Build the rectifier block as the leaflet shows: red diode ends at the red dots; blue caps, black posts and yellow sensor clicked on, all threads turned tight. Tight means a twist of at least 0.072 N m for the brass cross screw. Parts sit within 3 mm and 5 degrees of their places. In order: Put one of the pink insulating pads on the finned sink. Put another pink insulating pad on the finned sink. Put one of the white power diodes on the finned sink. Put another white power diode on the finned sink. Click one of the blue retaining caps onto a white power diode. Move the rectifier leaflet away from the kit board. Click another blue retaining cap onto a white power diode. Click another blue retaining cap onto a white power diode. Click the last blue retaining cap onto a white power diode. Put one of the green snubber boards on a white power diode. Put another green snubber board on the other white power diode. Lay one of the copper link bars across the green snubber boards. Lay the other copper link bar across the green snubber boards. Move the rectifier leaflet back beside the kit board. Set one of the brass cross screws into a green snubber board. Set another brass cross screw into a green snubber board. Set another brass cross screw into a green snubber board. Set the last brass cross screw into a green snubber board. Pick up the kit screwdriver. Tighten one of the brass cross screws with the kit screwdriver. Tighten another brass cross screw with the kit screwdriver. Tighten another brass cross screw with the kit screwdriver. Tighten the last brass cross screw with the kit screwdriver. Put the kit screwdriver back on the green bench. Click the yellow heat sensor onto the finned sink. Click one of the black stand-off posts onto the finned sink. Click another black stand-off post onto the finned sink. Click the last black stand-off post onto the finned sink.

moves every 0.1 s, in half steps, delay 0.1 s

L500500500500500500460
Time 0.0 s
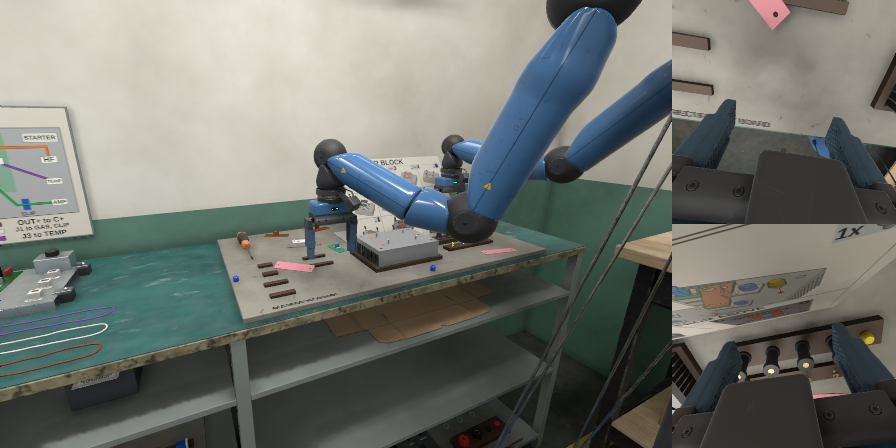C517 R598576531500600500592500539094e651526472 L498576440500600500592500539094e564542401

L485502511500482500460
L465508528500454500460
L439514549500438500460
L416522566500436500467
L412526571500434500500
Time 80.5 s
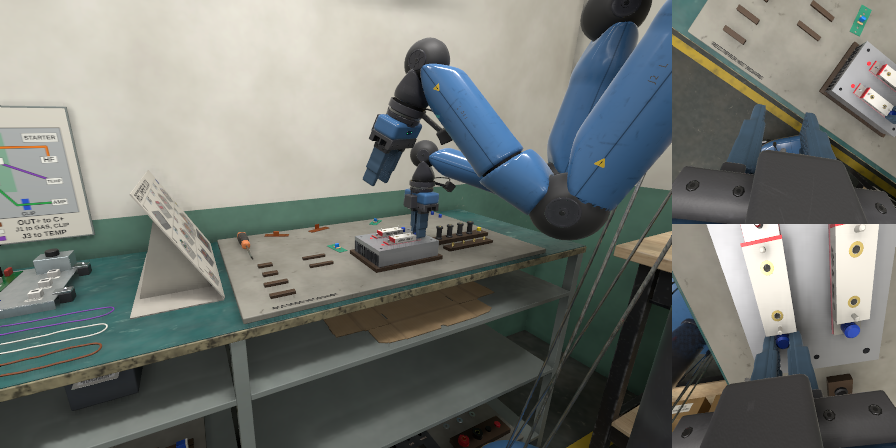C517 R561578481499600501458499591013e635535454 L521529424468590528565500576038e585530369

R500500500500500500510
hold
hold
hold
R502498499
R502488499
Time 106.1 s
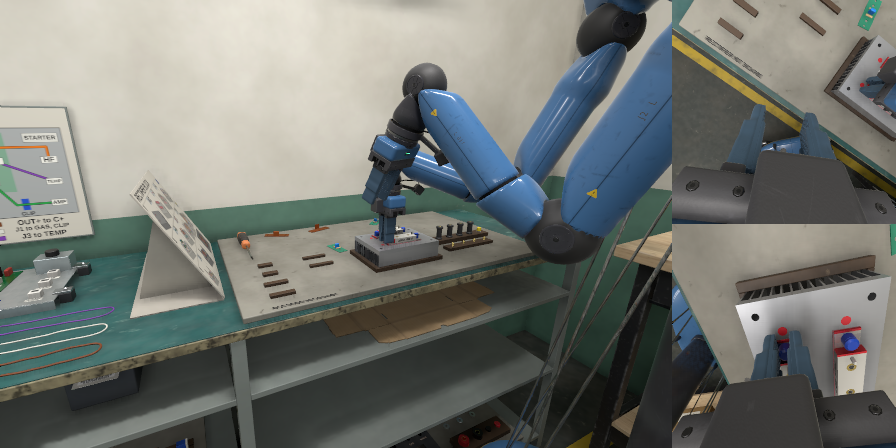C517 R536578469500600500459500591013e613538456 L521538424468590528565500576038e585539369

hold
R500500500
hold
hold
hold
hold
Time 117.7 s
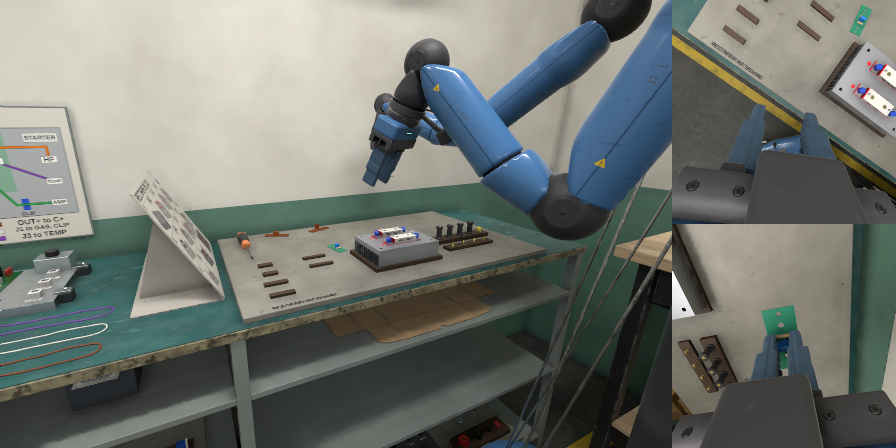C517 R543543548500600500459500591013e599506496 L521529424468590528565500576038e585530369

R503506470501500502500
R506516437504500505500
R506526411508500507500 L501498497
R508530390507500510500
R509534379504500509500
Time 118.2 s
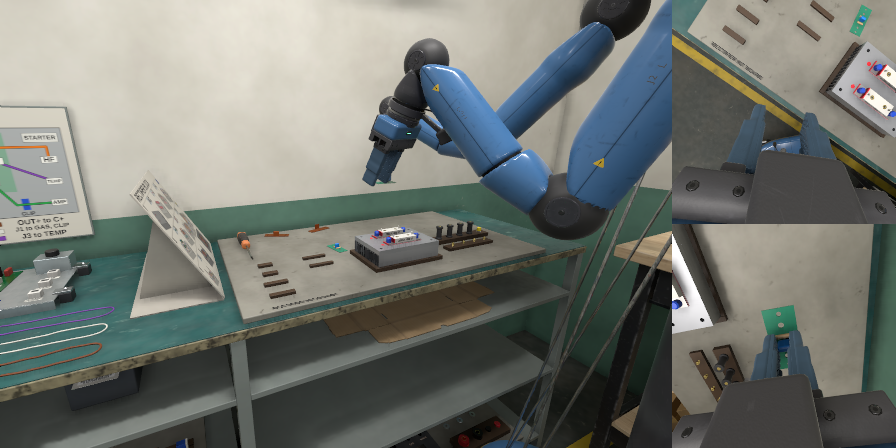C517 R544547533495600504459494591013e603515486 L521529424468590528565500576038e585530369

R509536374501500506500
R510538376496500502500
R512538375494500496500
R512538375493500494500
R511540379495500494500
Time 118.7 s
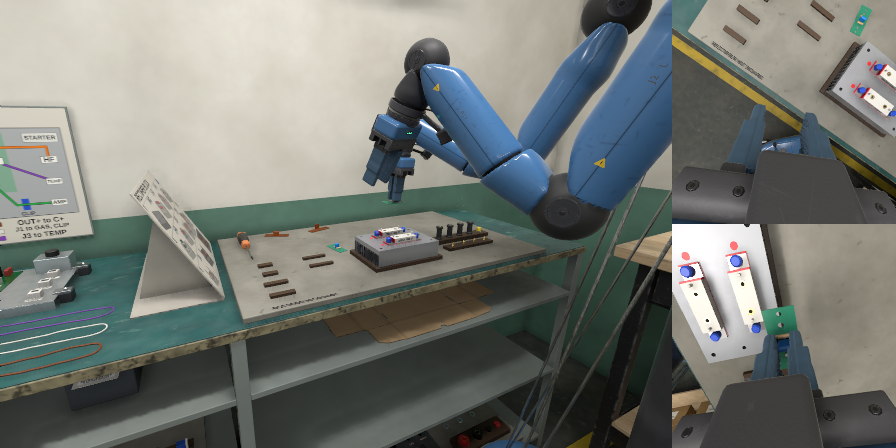C517 R546556502493600504459493591013e616528466 L521529424468590528565500576038e585530369

R510540391494500492500
R510538409495500489500
R507538441
R502534472
R500522491497500499500
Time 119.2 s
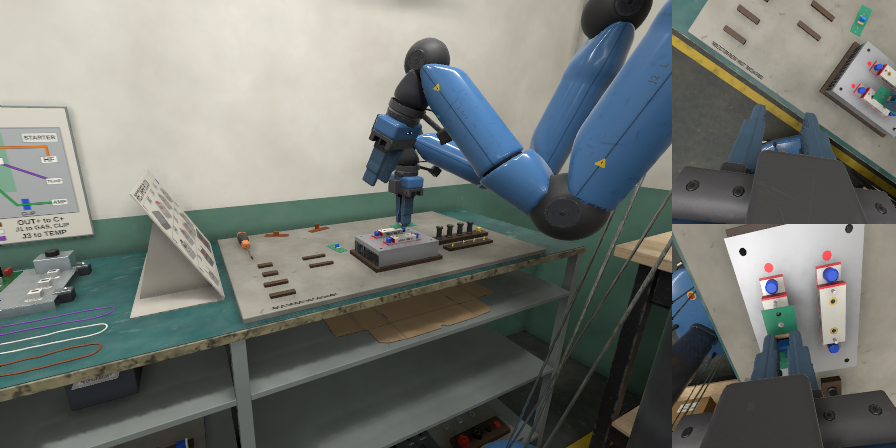C517 R549568475500600501459499591013e622532456 L521529424468590528565500576038e585530369

hold
hold
hold
R500502500
R500506500
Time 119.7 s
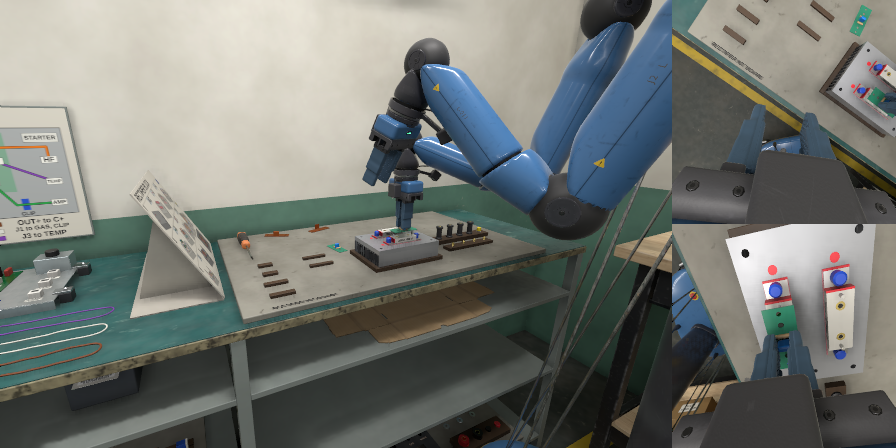C517 R549570475500600500459500591013e623532456 L521529424468590528565500576038e585530369

R501510502
R501510502
R500510500
R500510500
R500510500
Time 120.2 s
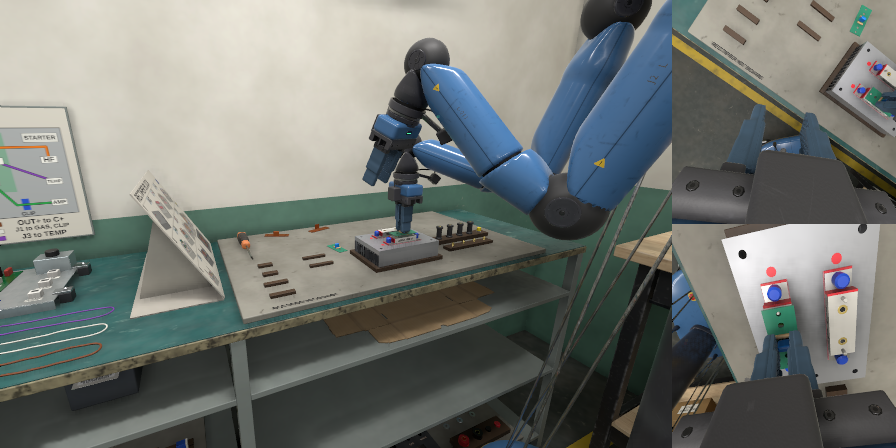C517 R548572475500600500459500591013e623532456 L521529424468590528565500576038e585530369

R500508500
hold
hold
hold
R500500500500498500511
hold
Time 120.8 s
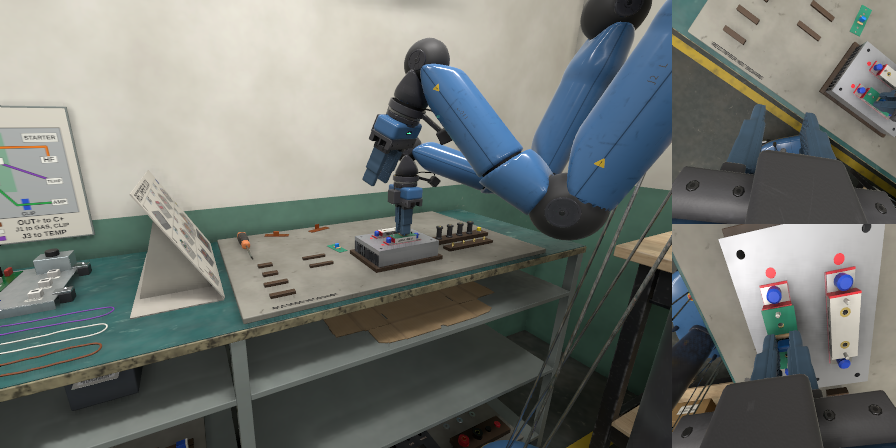C517 R548574475500600500459500591013e624532456 L521529424468590528565500576038e585530369

hold
hold
hold
hold
R502492499
R502478499500502500500
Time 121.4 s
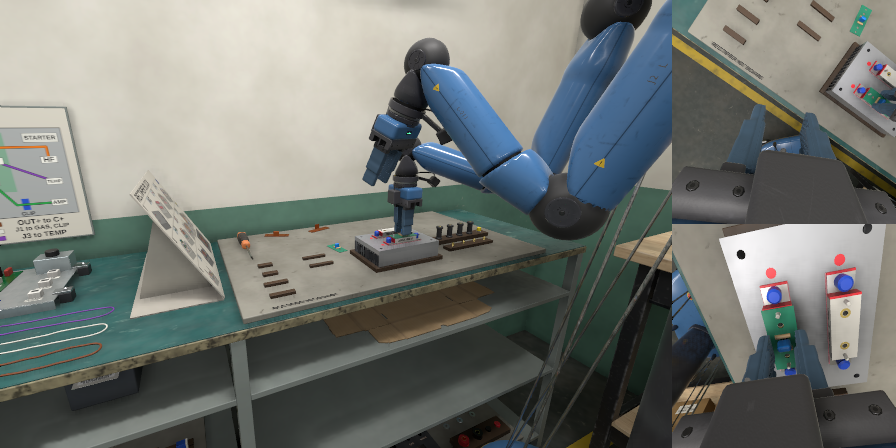C517 R548574475500600500458500591024e624532456 L521529424468590528565500576038e585530369

R512474516500514500503
R533478546500536500500
R555488574500552500500
R566500588500556500500
R569510594500556500500
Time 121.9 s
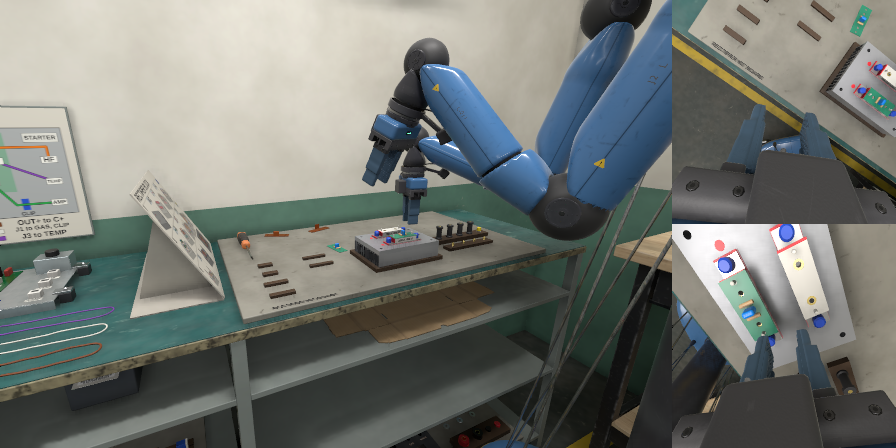C517 R555569484500600500481500598027e627533457 L521529424468590528565500576038e585530369

R570514595502558499500
R570514595502558499500
R569514594502556499500
R563514585502556499500
R553512574502556499500
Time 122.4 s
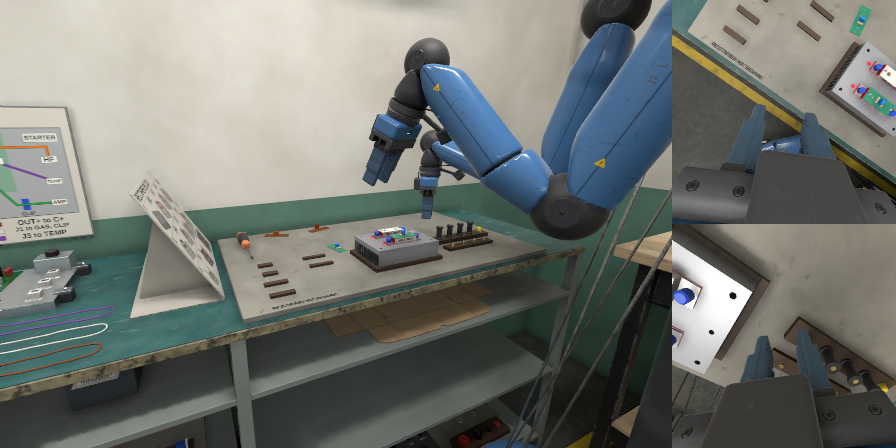C517 R576573512500600500540500592027e634534461 L521529424468590528565500576038e585530369

R544508559502556499500
R532506545500556500500
R517504527500544500500
R507500510
R501498502501504497500
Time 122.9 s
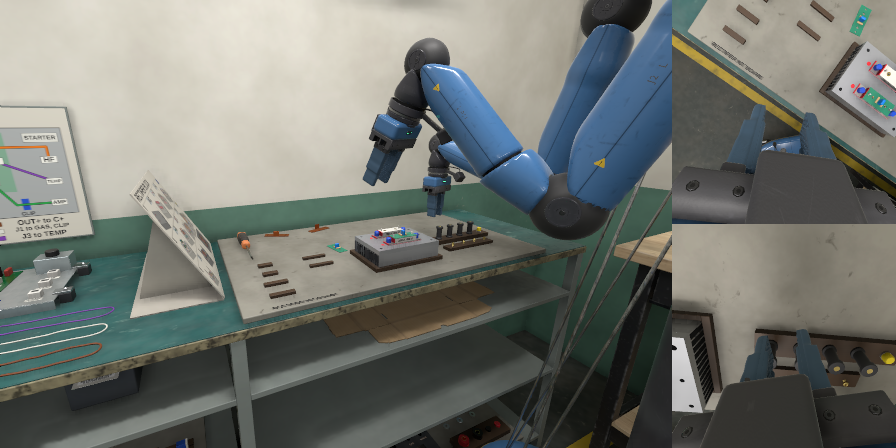C517 R585575525499600500577501564027e635534464 L521529424468590528565500576038e585530369

R500500500
R500500500
B501501500
B503503500
B506506500
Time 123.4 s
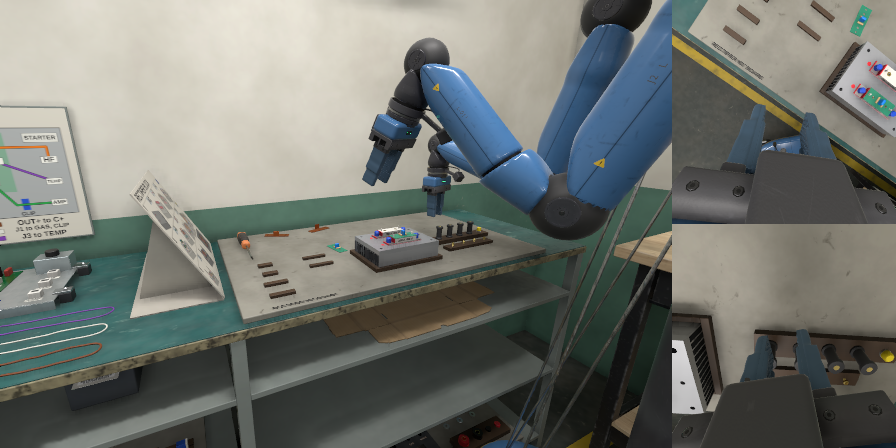C517 R585575525501600500577500564027e634533465 L521529424468590528565500576038e585530369

B510510500
B513513500
B516516500
B520519500
B523522500
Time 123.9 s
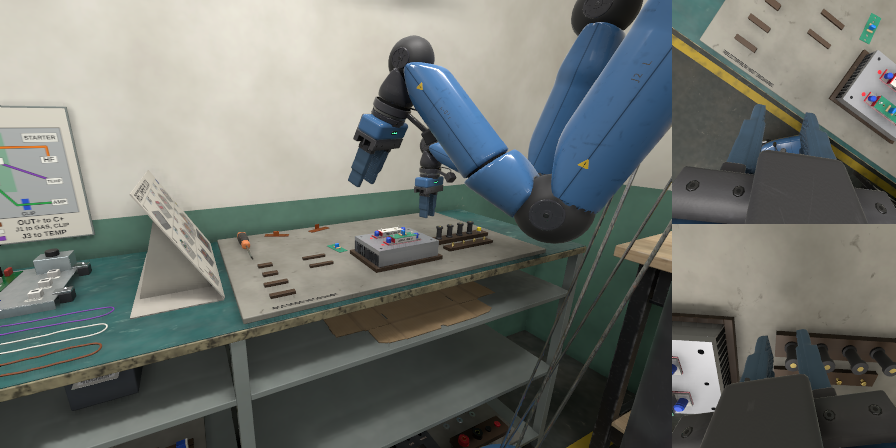C517 R576575521500600500577500564027e627533461 L512529420468590528565500576038e577530366

B524525501
B527528501
B530530500
B532531500
B533533500
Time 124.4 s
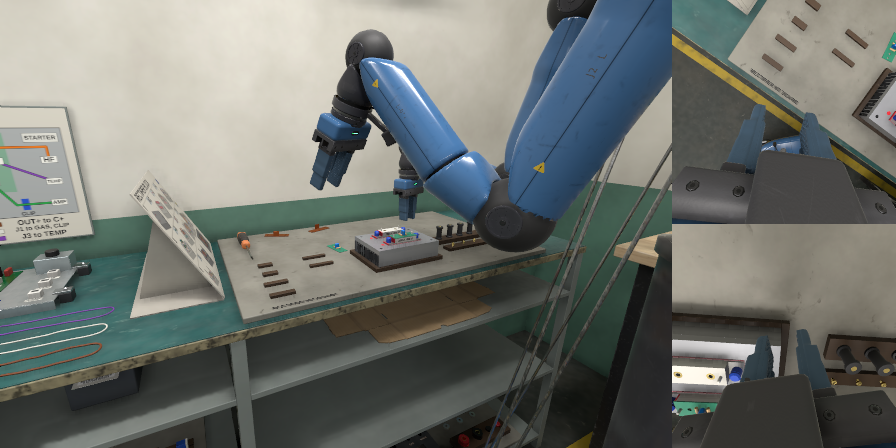C517 R557574512500600500577500564027e608533453 L493529411467590528565500576038e559530357

B535535500
B536536500
B537537501
B538538501
B538538500
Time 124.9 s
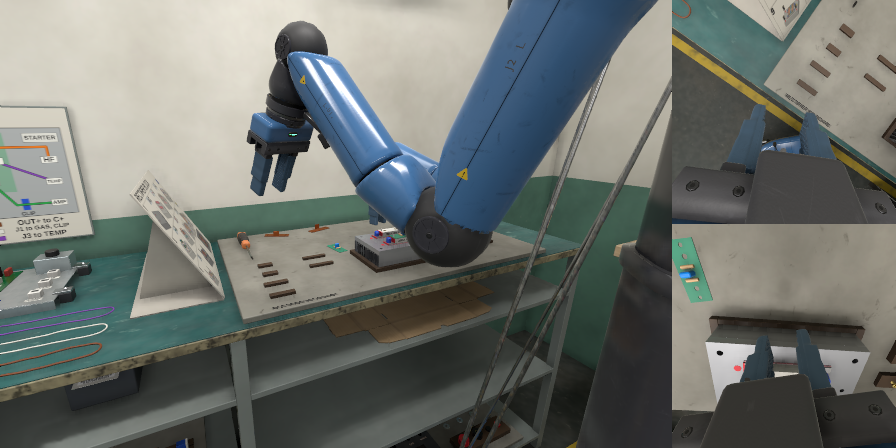C517 R531575500501600500577500564027e583533441 L467529399467590528565500576038e534530346

B538538500
B538537500
B538537500
B536536500
B535535501
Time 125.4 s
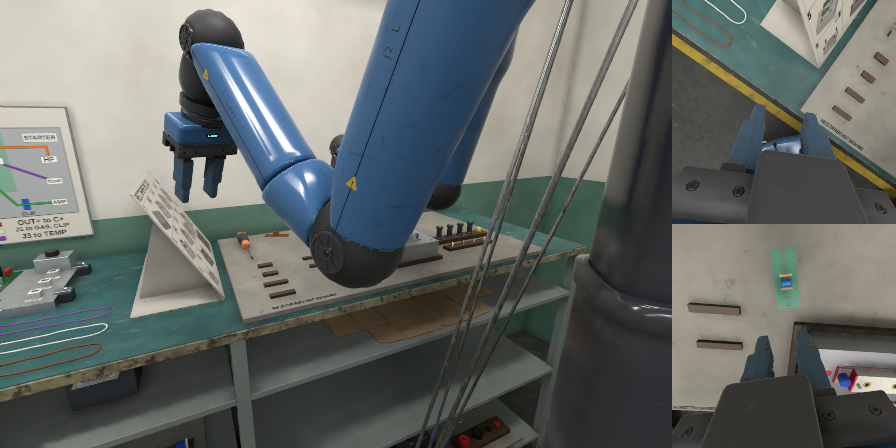C517 R504575488501600500577500564027e556533429 L440529387468590528565500576038e507530334

B534534501
B532533500
B530530500
B528528500
B526526500
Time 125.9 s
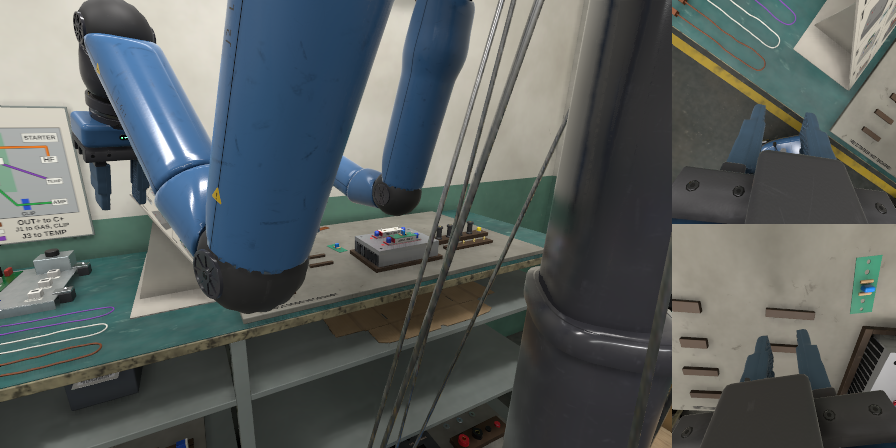C517 R481574477501600500577499564027e532533418 L417529375468590528565500576038e483530323

B523523500
B520520501
B517517501
B515514500
B511511500
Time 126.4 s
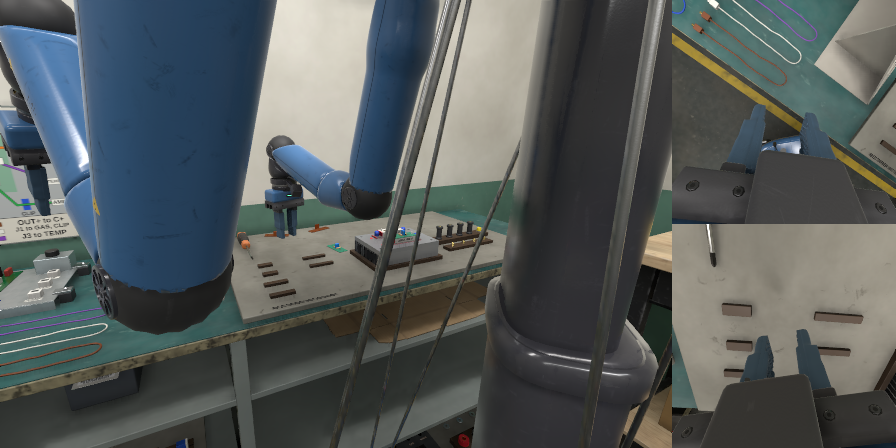C517 R467575471501600500577499564027e517533411 L403529369468590528565500576038e468530315

B508508500
B504504500
hold
hold
hold
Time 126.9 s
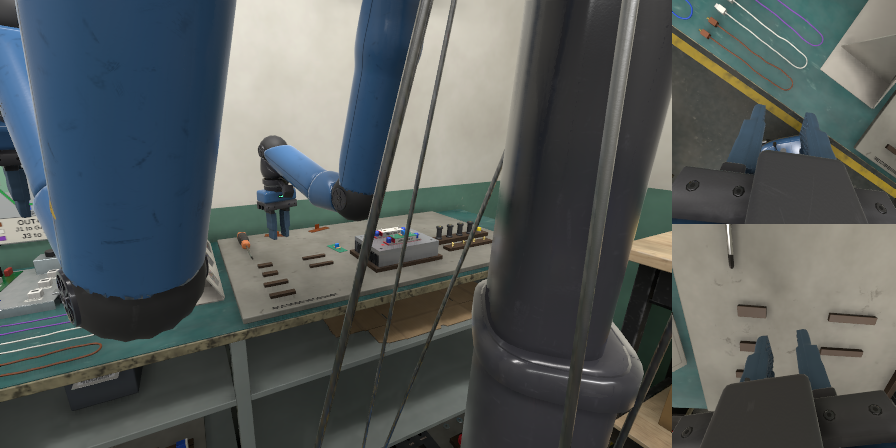C517 R462575469501600500577499564027e512533409 L399529367468590528565500576038e463530313

hold
hold
hold
R524504517500502500500
R553508541500504500500
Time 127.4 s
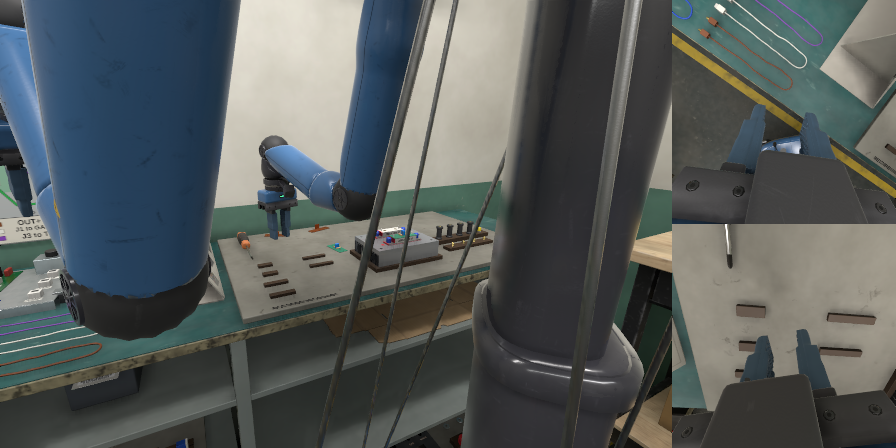C517 R463575469501600500577500564027e512533409 L399529367468590528565500576038e463530313

R577512561500504500500
R593514575500504500500
R601516583500506500500
R600518581502506499500
R590520573502504499500
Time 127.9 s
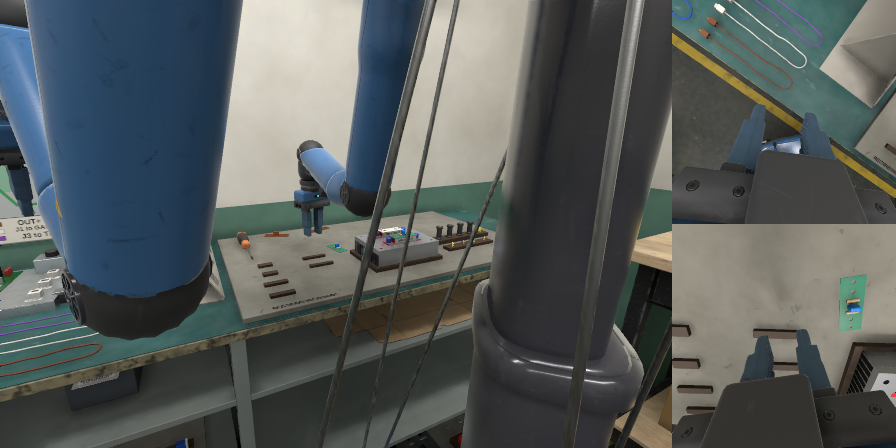C517 R487579488500600499580500560027e516533414 L399529367467590528565500576038e463530313

R577524561502504499500
R553528541502504499500
R528530522
R511520508
R501506502
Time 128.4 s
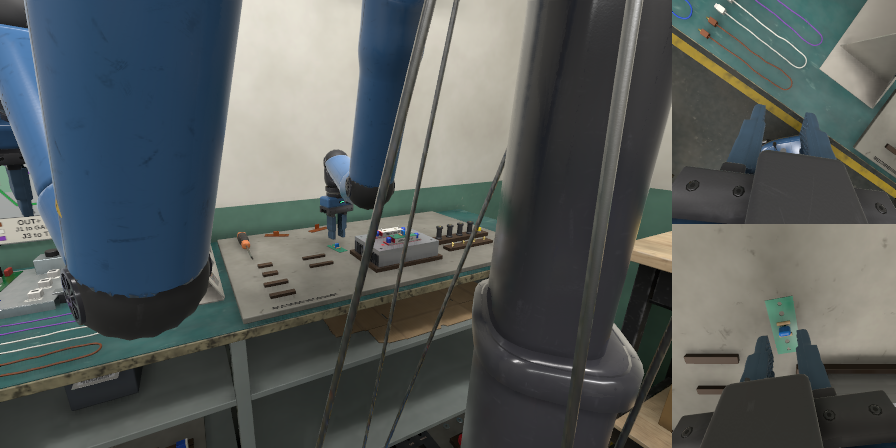C517 R502586500500600500581500558027e519531422 L399529367467590528565500576038e463530313

hold
hold
R499514498500502500500
R497526499
R497526499
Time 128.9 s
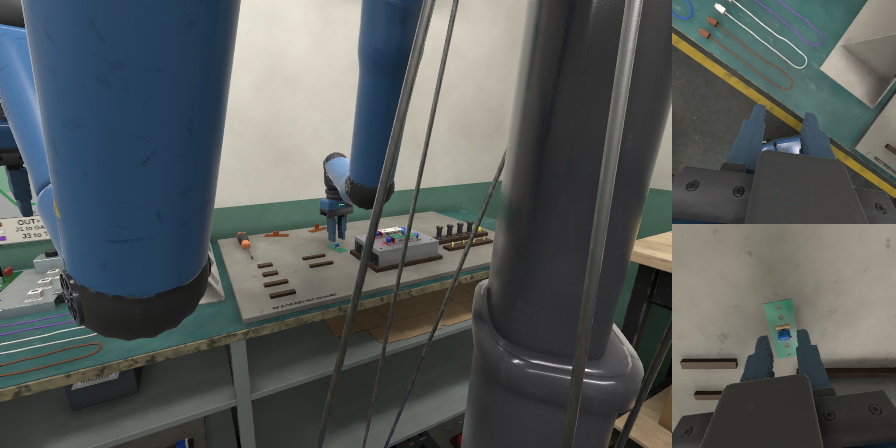C517 R502588500500600500582500557027e519531422 L399529367467590528565500576038e463530313

R500520500
R502514499
R500506500
R500502500
hold
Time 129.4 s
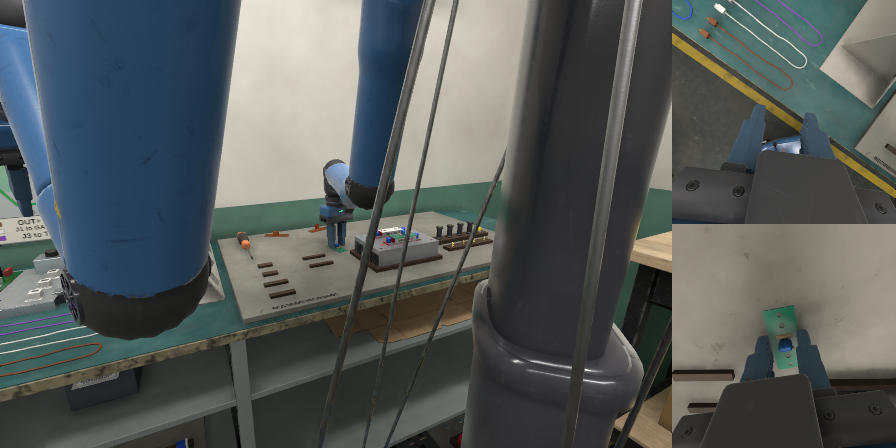C517 R501593500500600500582500557027e519531422 L399529367467590528565500576038e463530313

hold
R500500500500500500479
hold
hold
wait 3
R502494499500504500500
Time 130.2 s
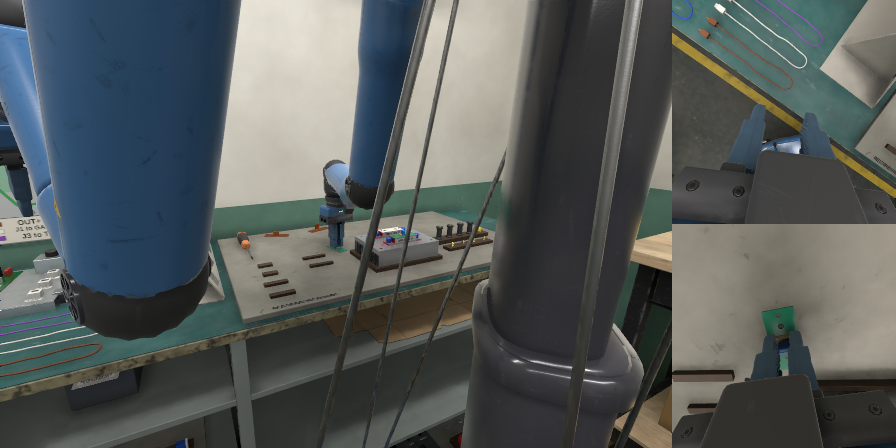C517 R501593500500600500582500557013e518531422 L399529367467590528565500576038e463530313

R504470498500524500500
R510444498500550500500
R530422493500570500500
R556412487500584500500
R580420482498590501500
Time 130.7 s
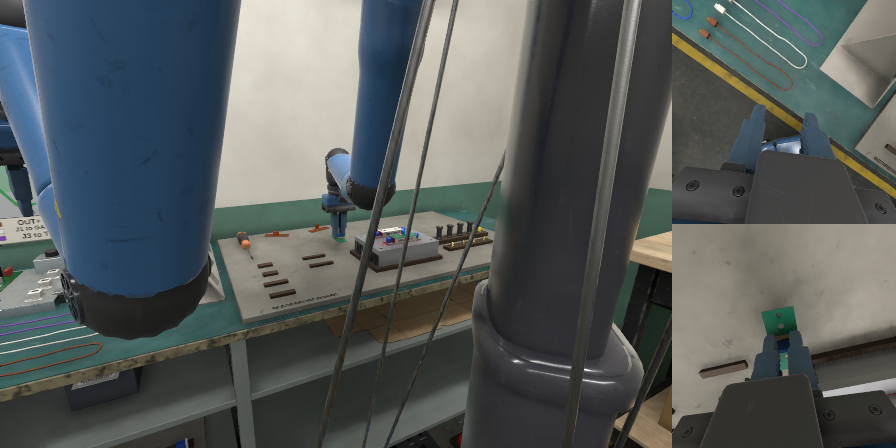C517 R504582499500600500596500527013e519531421 L399529367467590528565500576038e463530313

R596434479498590501500
R606448476504590500500
R611462476509590500500
R600484477504590500500
R584504480496586502500
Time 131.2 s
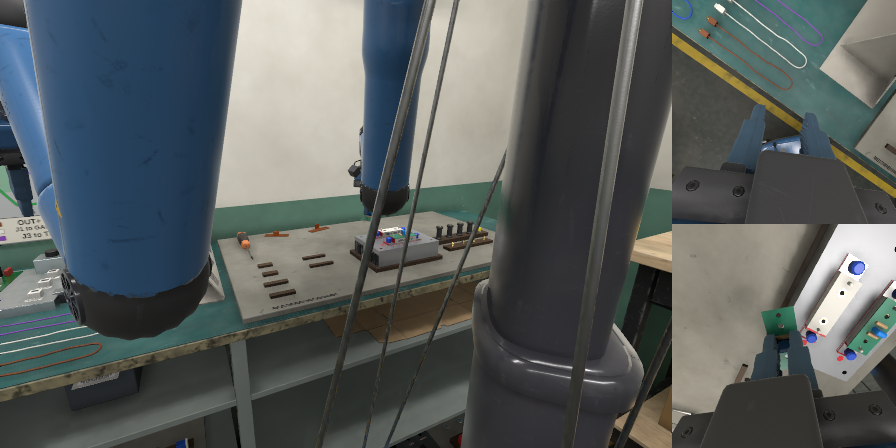C517 R530565493500600504583502444013e526533415 L399529367467590528565500576038e463530313

R551524487494568501500
R522536494494546501500
R504526500496524500500
R500508500
hold
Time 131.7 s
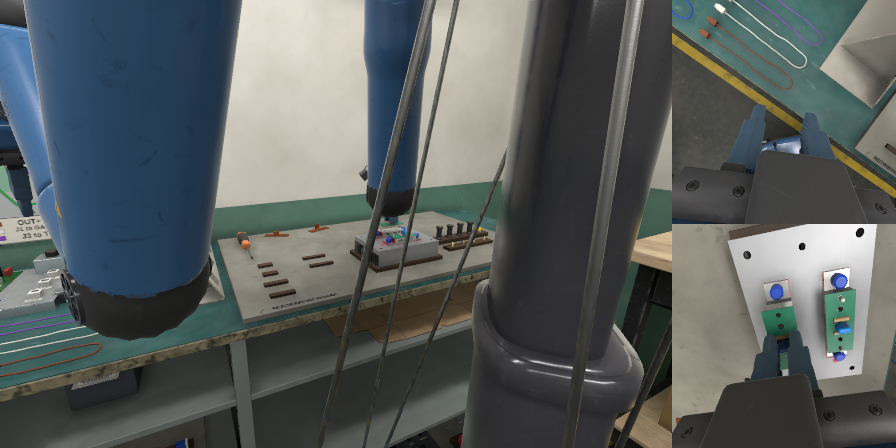C517 R542570490500600500542500409013e528533414 L399529367467590528565500576038e463530313

hold
hold
hold
R500504500
R499508498500502500500
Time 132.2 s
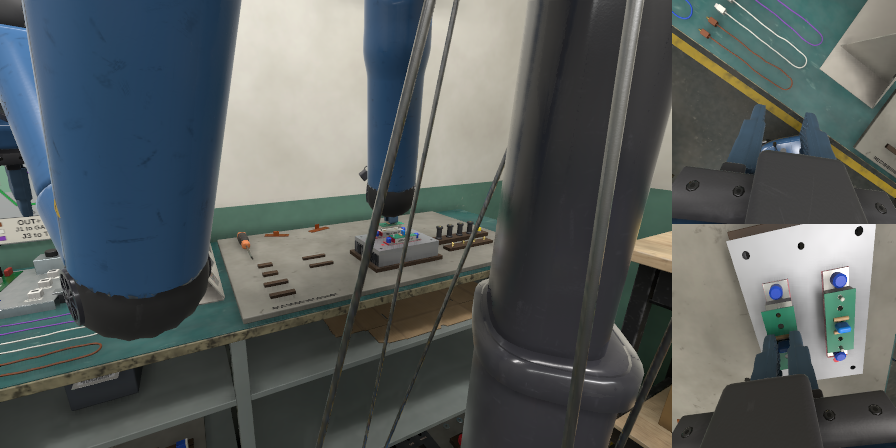C517 R542570490500600500541500409013e528533414 L399529367467590528565500576038e463530313

R499508498
R500508500
R500510500
R500510500
R500508500
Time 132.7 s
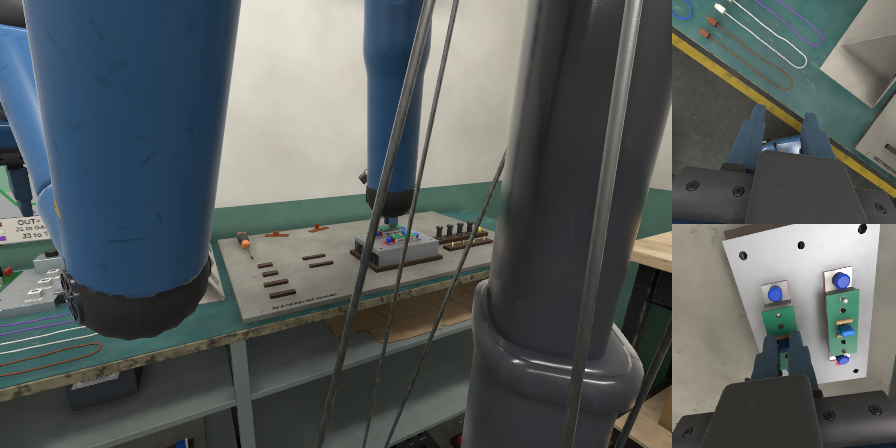C517 R542572490500600500541500409013e528533413 L399529367467590528565500576038e463530313

R500508500
hold
hold
hold
R502500499500500500511
hold
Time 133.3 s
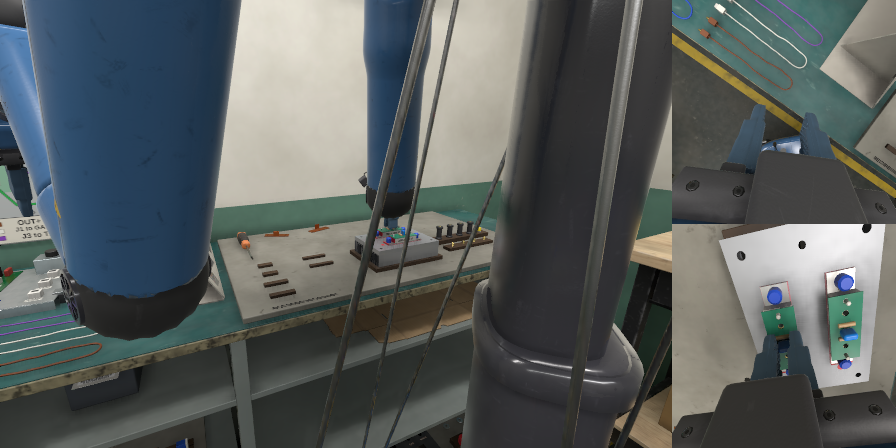C517 R542574489500600500541500409013e528533413 L399529367467590528565500576038e463530313

hold
hold
hold
hold
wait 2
R500492500
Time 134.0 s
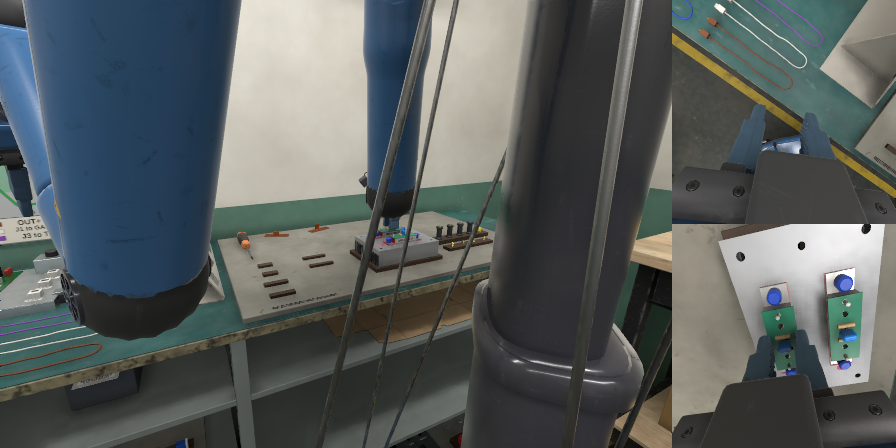C517 R542574489500600500541500409024e528533413 L399529367467590528565500576038e463530313

R500478500
R486456507505482502494
R460432519514454502500
R437416530524438500500
R423408539533434495500
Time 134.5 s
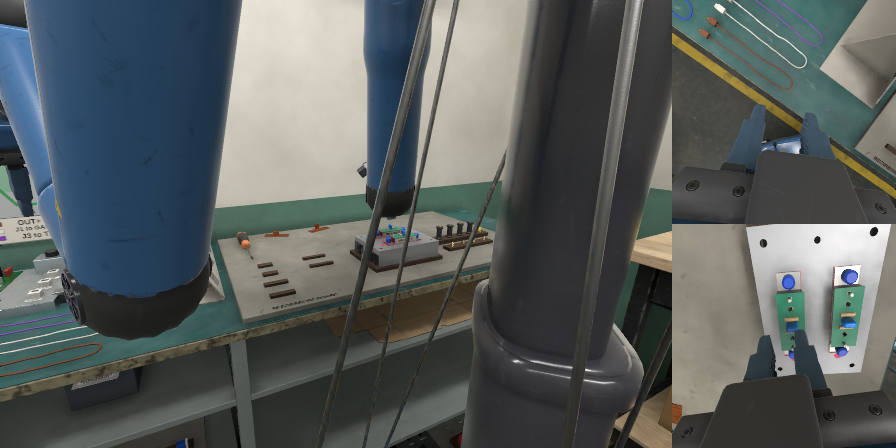C517 R538565492499600505555505417018e528533414 L399529367467590528565500576038e463530313

R414408543536432492500
R410406543534432488500
R415412540529434486500
R426424535524436484500
R441438530519438480500
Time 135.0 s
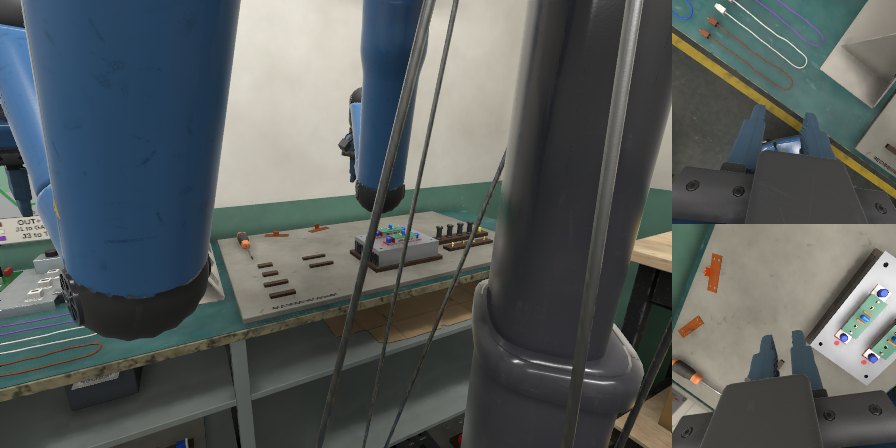C517 R515539503496594534594515470018e523532419 L399529367467590528565500576038e463530313

R457456522516438477500
R475472512511452481500
R490488502505478491500
R497498499502494499500
R500500500
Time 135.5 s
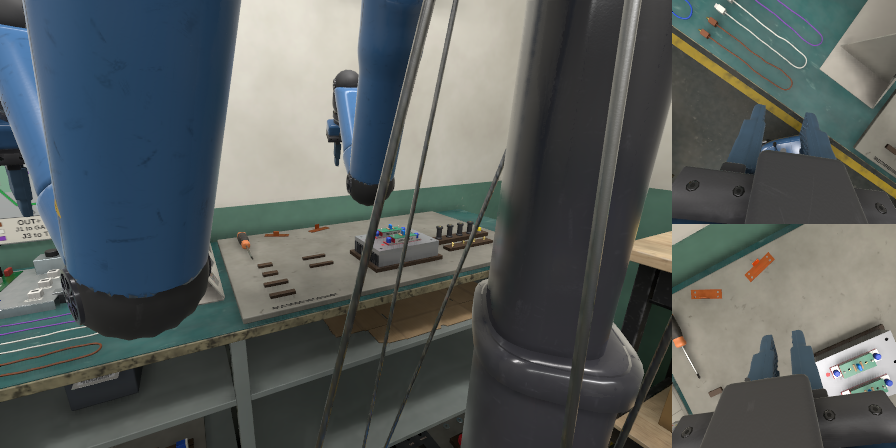C517 R505529508493590542599500516018e519530425 L399529367467590528565500576038e463530313

hold
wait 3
R502500499
hold
hold
R500500500
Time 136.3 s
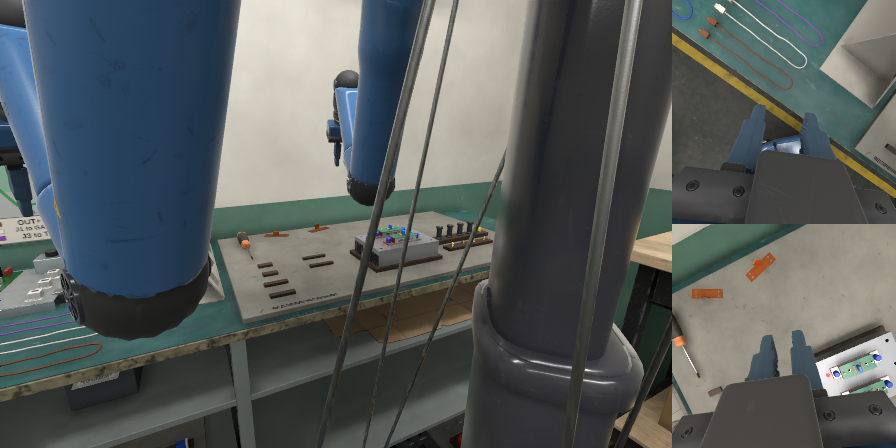C517 R505529508492590543599500517018e519530425 L399529367467590528565500576038e463530313

hold
R500506500e500506500 L500506500e500506500
R500516500e500516500 L500516500e500516500
R500528500e500528500 L500528500e500530500
R500538500e500538500 L500538500e500538500
R500548500e500544496 L500548500e503544496
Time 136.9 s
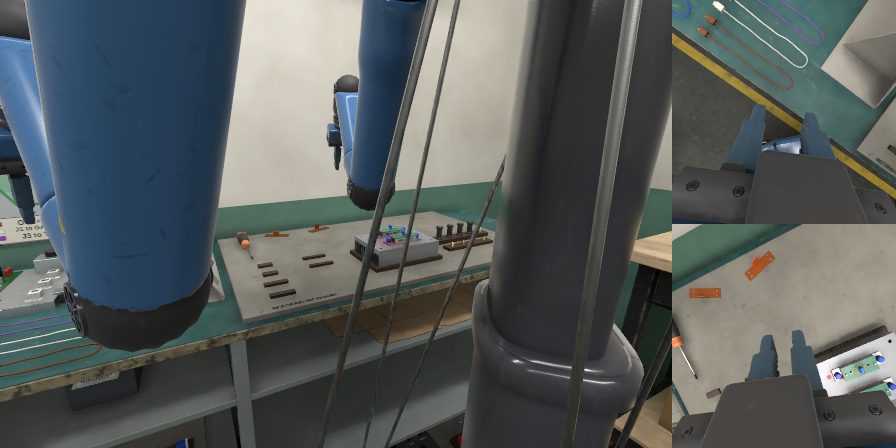C517 R505533508492590543599500517018e519533425 L399532367467590528565500576038e463533313

R500552500e501544493 L500552500e506544495
R500546500e500542496 L500546500e503542496
R502538499e500540500 L500540500e500540500
R502538499e500540500 L502538499e500540500
R500536500e499540503 L502536499e498540501
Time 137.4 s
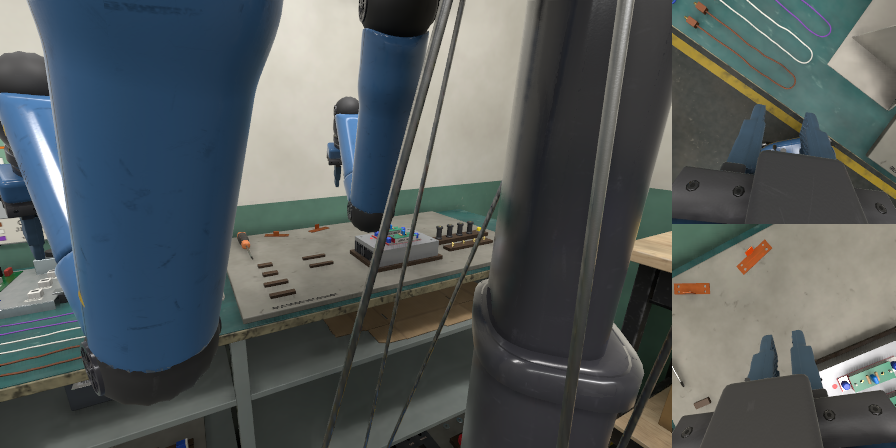C517 R505546508493590542599500517018e520545424 L399545367467590528565500576038e464545312

R500538500e499540503 L500538500e498540501
R500540500e500540500 L498540501e500540500
R500542500e500540500 L500540500e500540500
R500540500e500540500 L501540497e500540500
R500536500e499540503 L500538500e500540500
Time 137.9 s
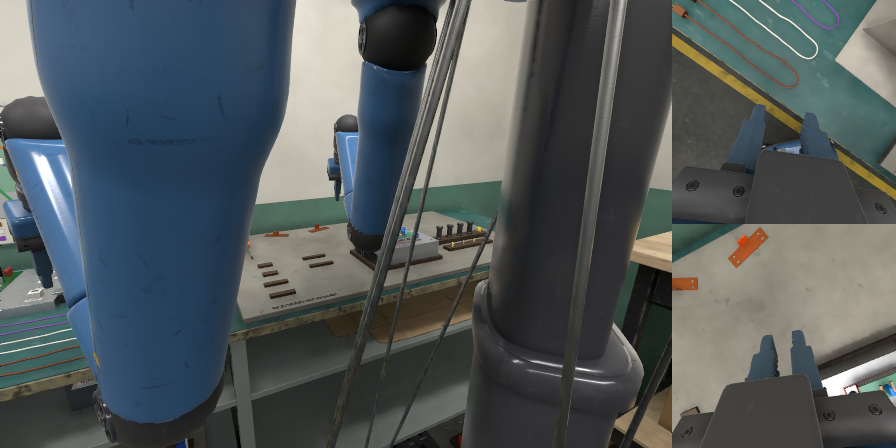C517 R505557508493590542599500517018e520556424 L399557367467590528565500576038e464556312

R500538500e498540501 L500538500e500540500
R500540500e500540500 L500538500e500540500
R500538500e500540500 L500538500e500540500
R500538500e500540500 L500538500e500540500
R502534499e499538503 L500534500e496538502
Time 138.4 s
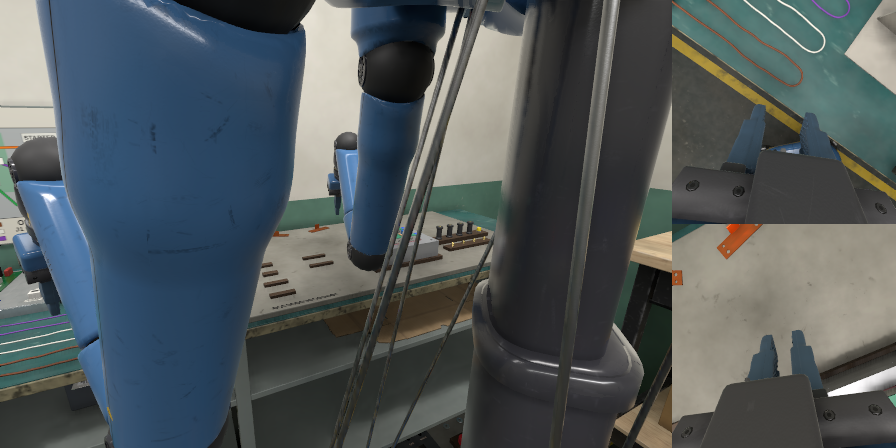C517 R505568508492590543599500517018e520568424 L399567367467590528565500576038e464567313

R501524497e498534510 L500524500e494534505
R500510500e497520508 L500512500e495520504
hold
hold
R501502497
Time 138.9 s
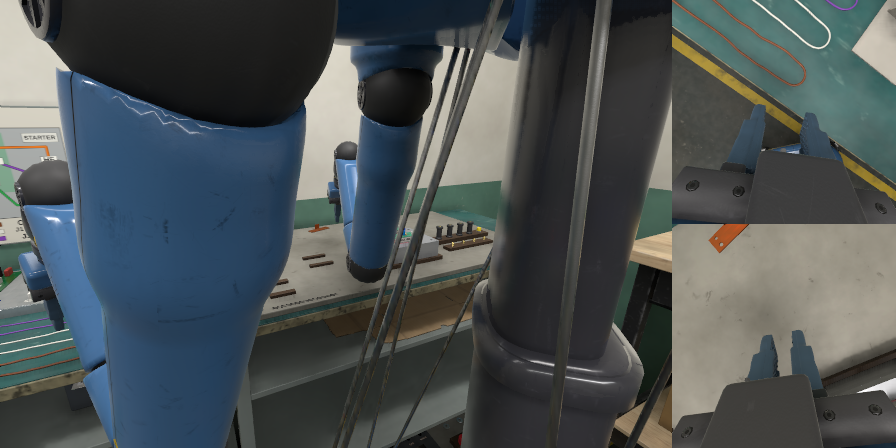C517 R505573508493590543599500517018e519574425 L399573367467590528565500576038e463574313

hold
hold
R494502510499480489500
R485504525497448475500
R476508542494426468500
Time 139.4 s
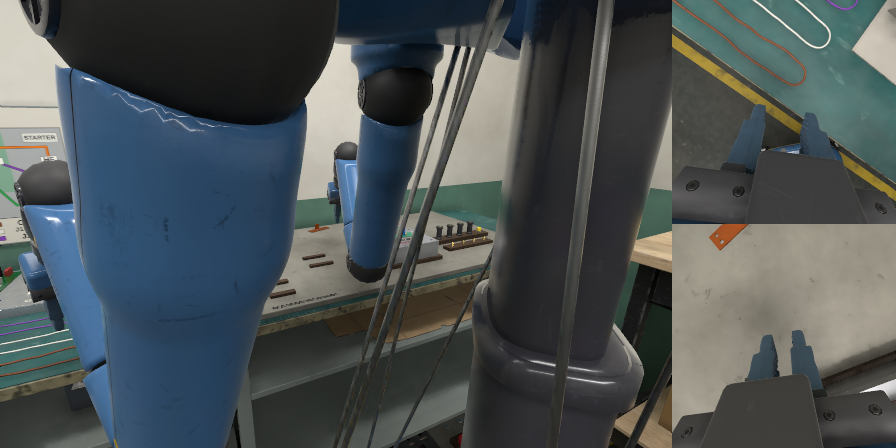C517 R505574509493591542597497523018e519574426 L399573367467590528565500576038e463574313

R467512557490420465500
R463512566486420467500
R459512573484418470500
R456512576484418475500
R457512578485418478500
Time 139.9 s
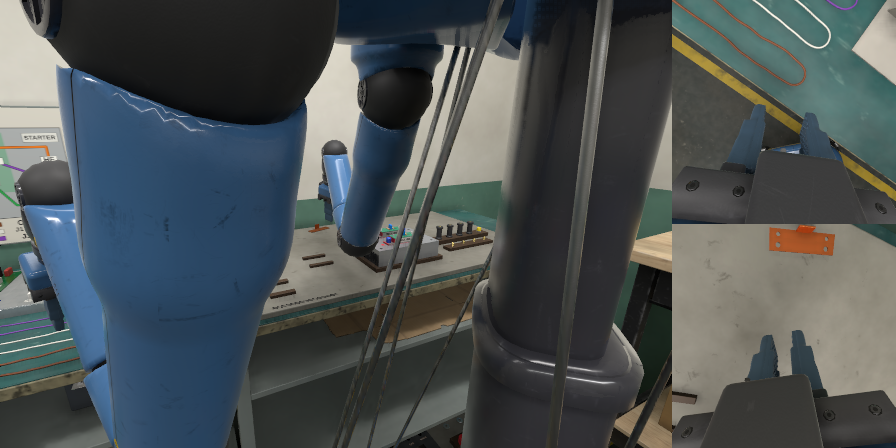C517 R496577525495596526551480583018e513564444 L399573367467590528565500576038e463574313

R458514575487416482500
R460514570488418484500
R465514561488422488500
R474514548487428491500
R480516536490434494500
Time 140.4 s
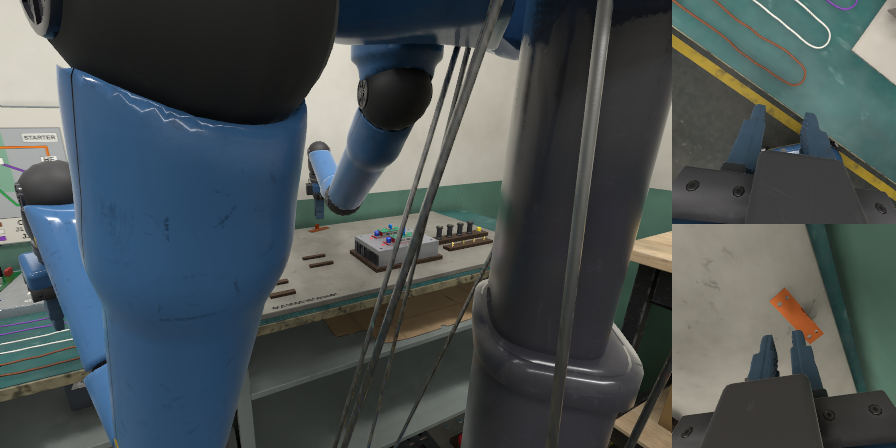C517 R486581543498599510481489598018e506543465 L399573367467590528565500576038e463574313

R485520525492446497500
R493524512493460499500
R498516505497478499500
R499506503
hold
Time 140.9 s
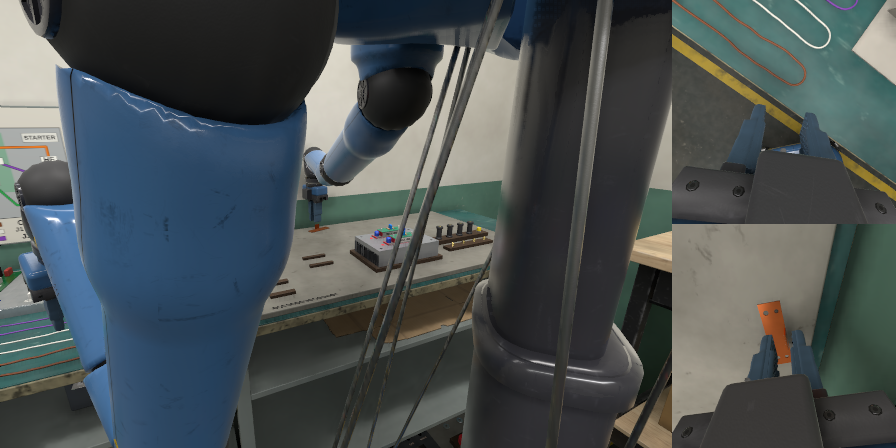C517 R482586550500600500435500576018e503527473 L399573367467590528565500576038e463574313

hold
R499510498
R499520498
R499526498
R500526500
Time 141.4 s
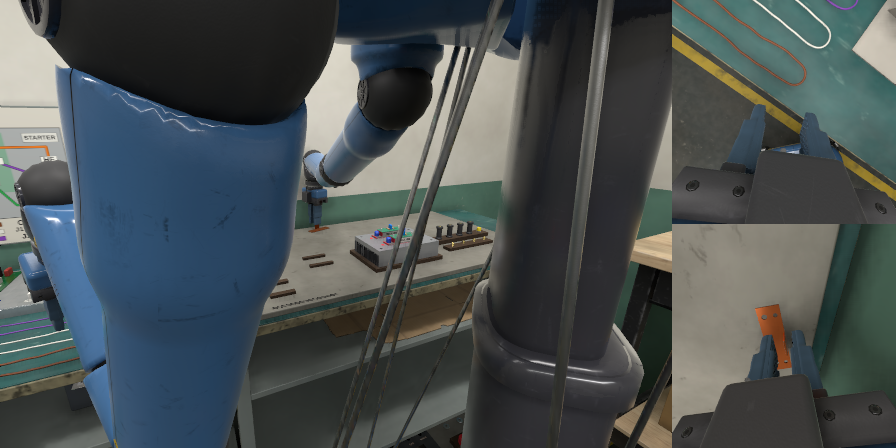C517 R481589550500600500435500576018e503528473 L399573367467590528565500576038e463574313

R500520500
R500510500
R500504500
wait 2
R502500499500500500482
hold
